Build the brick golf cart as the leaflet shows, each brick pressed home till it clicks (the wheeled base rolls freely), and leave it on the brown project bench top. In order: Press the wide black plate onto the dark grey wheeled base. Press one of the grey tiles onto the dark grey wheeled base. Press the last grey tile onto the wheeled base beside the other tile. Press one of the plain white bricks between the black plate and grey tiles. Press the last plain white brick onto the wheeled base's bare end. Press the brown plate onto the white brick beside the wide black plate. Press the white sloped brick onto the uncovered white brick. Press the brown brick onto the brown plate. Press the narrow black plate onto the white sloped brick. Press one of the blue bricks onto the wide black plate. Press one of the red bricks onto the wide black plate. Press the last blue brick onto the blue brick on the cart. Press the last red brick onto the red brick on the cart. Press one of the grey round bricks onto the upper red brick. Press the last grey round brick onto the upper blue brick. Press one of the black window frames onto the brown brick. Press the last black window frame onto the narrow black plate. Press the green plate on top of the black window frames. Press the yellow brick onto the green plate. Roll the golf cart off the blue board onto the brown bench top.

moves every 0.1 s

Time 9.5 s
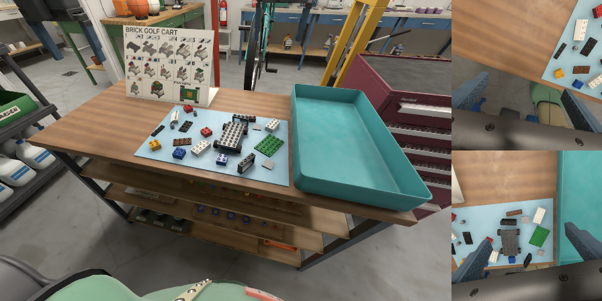C546 R538536398500600500599500488110e639500323 L405541371500600500599500488110e318515285

R501499499 L501498499
R504498498 L505504500500504500500
R508498498 L512514501500510500473e503506514
R516499497 L523520503500519500500e507503521
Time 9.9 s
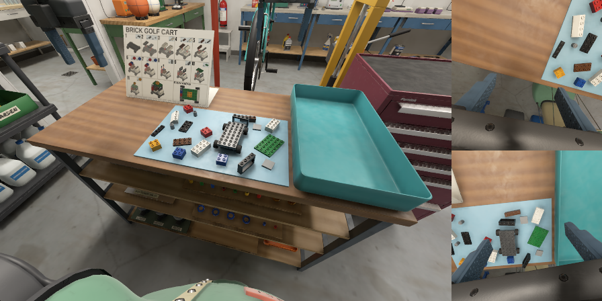C546 R540536398500600500599500489110e640500323 L409546372500600500598500478083e318517287

R523499496 L532522506500529500500
R532499495 L538522507500534500500
R540498494e521509486 L540523507501535500500
R546498494e524509482 L540525507501535500500
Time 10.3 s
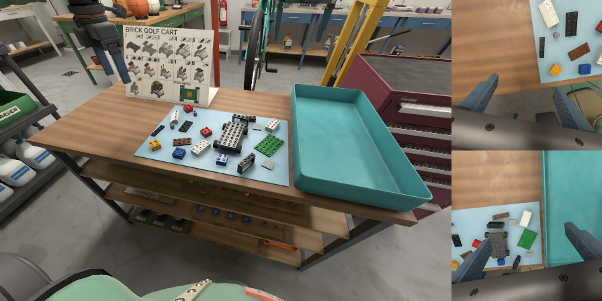C546 R551536396500600500599500488110e648503316 L422555375500600500579500439083e324513297

R549498493e525510480 L539526506500535500500
R550499493e525513480 L538527507500535499500
R552499493e525514479 L539528508500536499500
R550499493e523513479 L540530508500536500500
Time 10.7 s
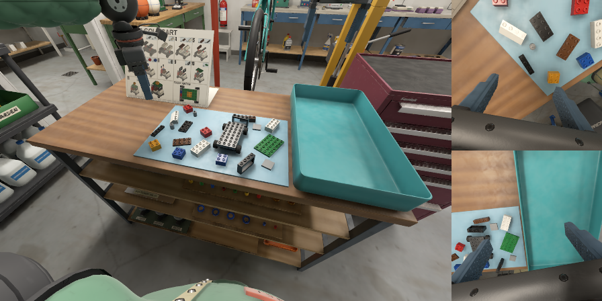C546 R575536393500600500599500489110e660507305 L440569379500600500531500405083e332510310

R547499493e519511481 L540531507500535500500
R540499494e515510485 L537531507501533499500
R533499495e512509488 L535531507501532499500
R523498496e507506493 L528532505500526500500
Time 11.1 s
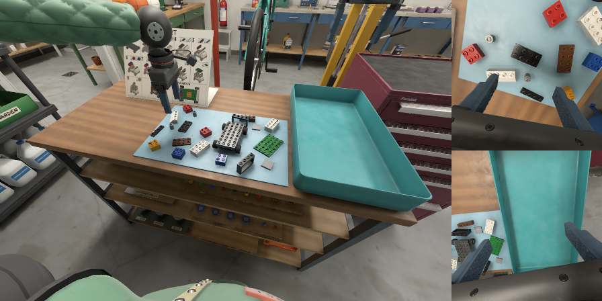C546 R591536391500600500599500489110e667511296 L456583382500600500483500402083e342510325

R516498497 L520534503500519500500
R508498498 L510525501500510499500e511509516
L502511500
hold
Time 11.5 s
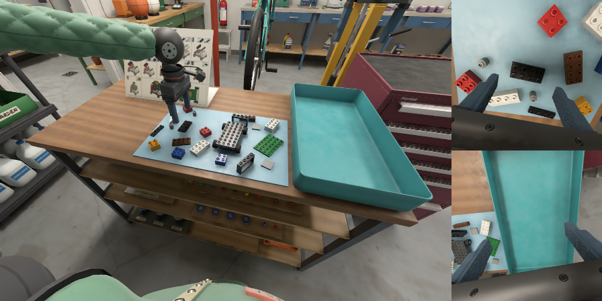C547 R594536391500600500599500489110e669512293 L460591383500600499470499405083e347513331

L499498499501500500500
hold
hold
hold
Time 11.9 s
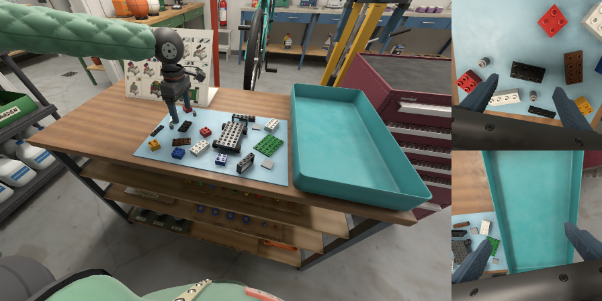C546 R594536391500600500599500488110e669512294 L460591383500600500470500405083e347513331

hold
R499497498 L499497498
hold
hold
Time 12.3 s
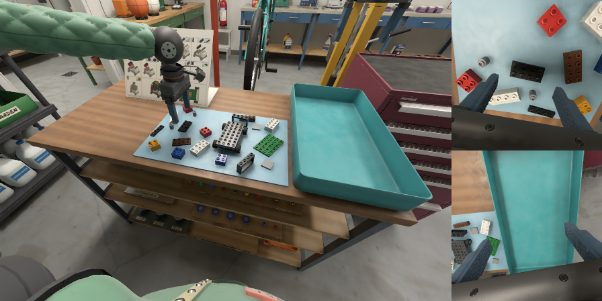C546 R594535391500600500599500489110e669512294 L460591383500600500470500405083e347513331

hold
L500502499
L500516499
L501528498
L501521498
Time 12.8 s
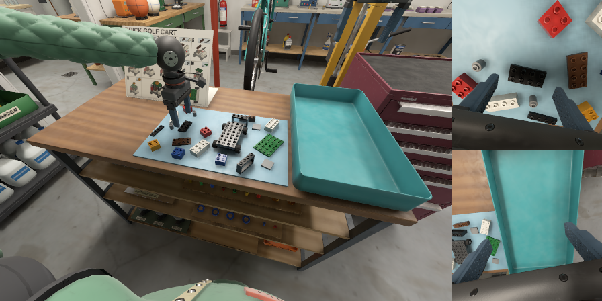C546 R594535391500600500599500488110e669512294 L460598383500600500470500405083e347516332

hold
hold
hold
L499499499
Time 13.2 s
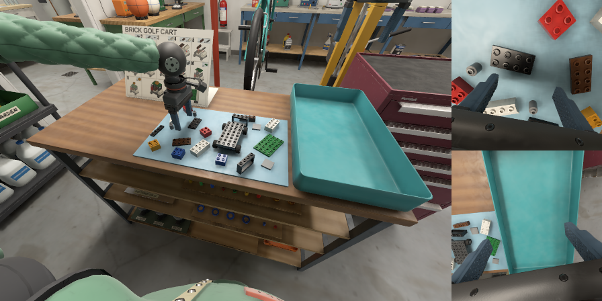C546 R594535391500600500599500489110e669512294 L460599382500600500470500405083e347516333

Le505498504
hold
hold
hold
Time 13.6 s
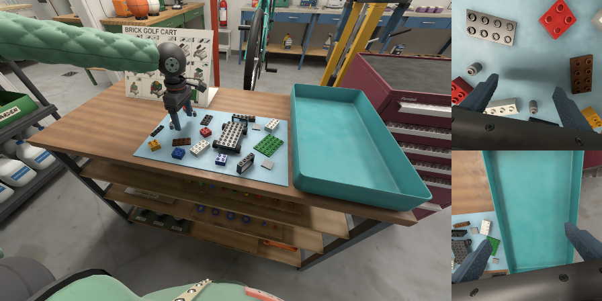C546 R594535391500600500599500489110e669512294 L460600382500600500470500405083e347516333

L500495499
L504492501
L522490511
L541491521
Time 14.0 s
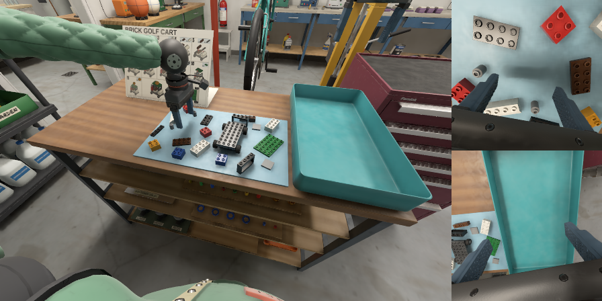C546 R594535391500600500599500489110e670512294 L464597385500600500470500405083e351514336

L548500524e548493538
L541510520e544498533
L524509511
L507503503
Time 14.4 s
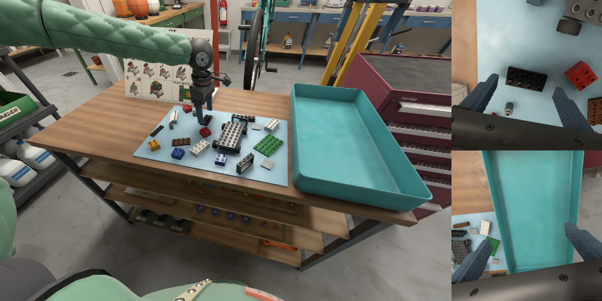C547 R594536391500600500599500488110e669512293 L480600392499600500470499405083e366512347

hold
L498498498
hold
hold
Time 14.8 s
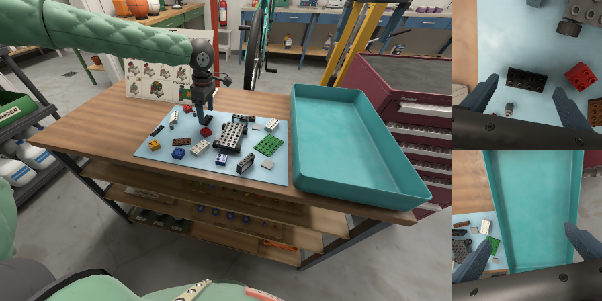C546 R594535390500600500599500489110e669512294 L480600393500600500470500405083e367512347

L500499500
hold
hold
hold
L499507499
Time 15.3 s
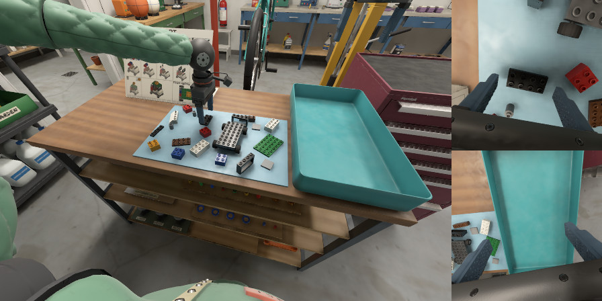C546 R594535390500600500599500489110e669512293 L480600393500600500470500405083e367512347

L499514499
L499513499
L499507499500500500460
L499502499500500500460
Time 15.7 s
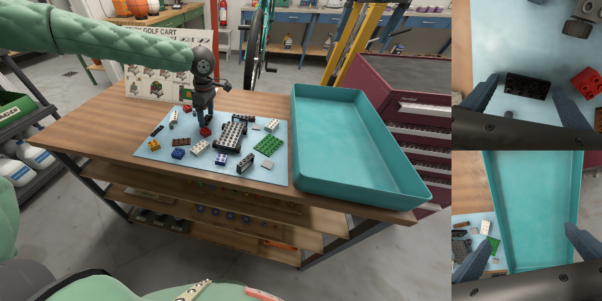C547 R594536391500600500599500489110e669512293 L480605393500600500470500405083e367515348

L499499499500500500460
L499499499500500500460
L499498499500500500490
L499493499500500500490
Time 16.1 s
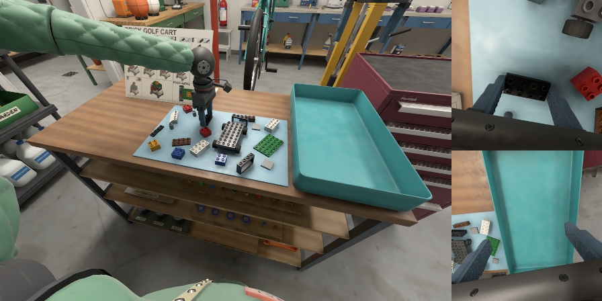C546 R594535390500600500599500488110e669512293 L480605393499600500470500405063e367515349

L500486498500499499490e502496500
L503479493500494499500e504490499
L506475486500486500500
L511477477500476500500
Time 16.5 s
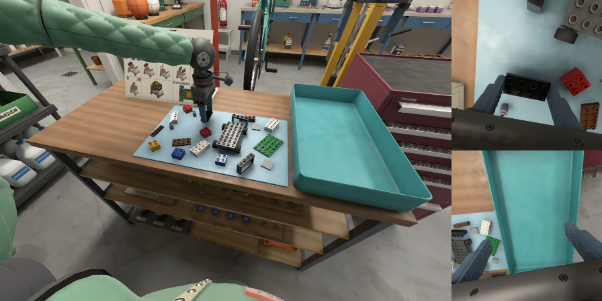C547 R594536390500600500599500489110e669512293 L482598390500600500480500402063e367510347

L514483470500467500500e512484500
L516487466500463500500e515480500
L516488466500464500500e515481501
L516492466499464500500e516484502
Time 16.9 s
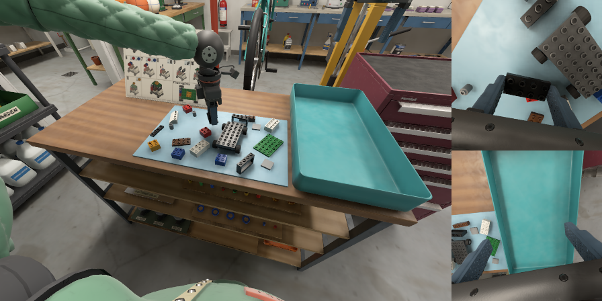C546 R594536391500600500599500489110e669512294 L488592377500600501531501405063e371501345

L516496466499463500500e518484503
L516499466500463500500e520484503
L516500466500463500500e521483503
L515503467500464499500e522485503
